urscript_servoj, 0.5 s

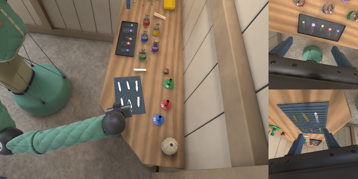R joints 63 47 -40 76 -78 95 -85, 908 -394 91, 4 66 -75, -94 -24 -26, 55. L joints 91 33 -64 84 87 -116 51, 868 177 255, 0 0 -100, 0 -100 0, 110. Torso joints 533. Camera 963 -695 880, -1 45 -89, 99 11 5
servoj([1.1044, 0.8211, -0.7030, 1.3228, -1.3613, 1.6502, -1.4833]) # right
rq_move(127) # right
servoj([1.5853, 0.5691, -1.1255, 1.4688, 1.5260, -2.0178, 0.8914]) # left
rq_move(0) # left
set_torso([0.533])

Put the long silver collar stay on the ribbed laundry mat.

servoj([1.1589, 0.8293, -0.6955, 1.2975, -1.3447, 1.7039, -1.4742]) # right
rq_move(116) # right
servoj([1.5853, 0.5686, -1.1256, 1.4677, 1.5258, -2.0177, 0.8908]) # left
